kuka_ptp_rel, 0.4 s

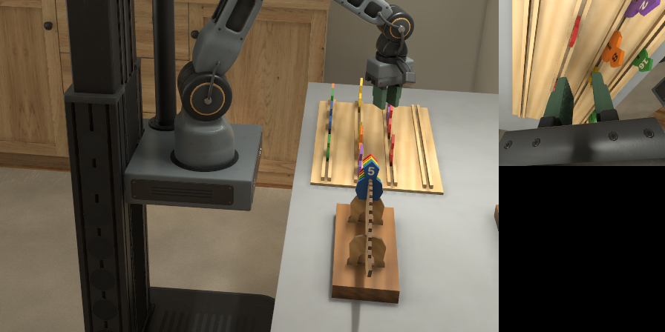R joints -15 17 105 0 58 74, 473 114 157, -1 0 -100, -86 -52 1, 27. Torso joints 397. Base. Camera 299 -1675 888, -7 89 -46, 100 9 2

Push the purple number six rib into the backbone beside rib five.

PTP_REL {A1 -10.80, A2 8.98, A3 -10.70, A4 -0.34, A5 1.71, A6 26.31}
